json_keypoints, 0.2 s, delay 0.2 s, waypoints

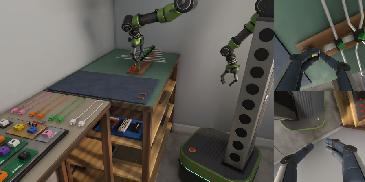R 103 -221 673, 12 0 -99, 99 0 12, 30, tips 0 -24 146, 12 23 147, -12 23 147. L 541 275 878, 1 0 -100, -14 -99 -1, 0, tips 0 8 145, 12 -8 147, -12 -6 146. Base. Camera -303 1271 1260, 59 -69 -42, -76 -65 0
{"right": {"points": [88.5, -221.2, 792.5, 78.2, -221.2, 670.4, 127.9, -221.1, 676.4], "thumb": [0.0, -23.9, 145.5], "index": [11.5, 23.3, 146.9], "middle": [-11.5, 23.3, 146.9]}, "left": {"points": [540.5, 274.3, 998.4, 539.9, 264.9, 878.4, 542.6, 284.7, 878.5], "thumb": [0.0, 8.2, 145.0], "index": [11.5, -8.3, 146.5], "middle": [-11.5, -5.8, 145.7]}, "base": [0.0, 0.0, 0.000]}

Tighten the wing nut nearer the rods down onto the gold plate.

{"right": {"points": [88.5, -221.6, 793.1, 78.2, -221.5, 671.0, 127.8, -221.4, 677.0], "thumb": [0.0, -24.4, 146.2], "middle": [-11.5, 23.2, 146.9]}, "left": {"points": [541.0, 274.3, 996.9, 534.9, 267.1, 876.8, 547.2, 283.3, 876.9], "thumb": [0.0, 0.4, 141.6], "index": [11.5, -1.3, 143.7], "middle": [-11.5, -1.7, 144.4]}, "base": [-0.1, 0.4, 0.000]}
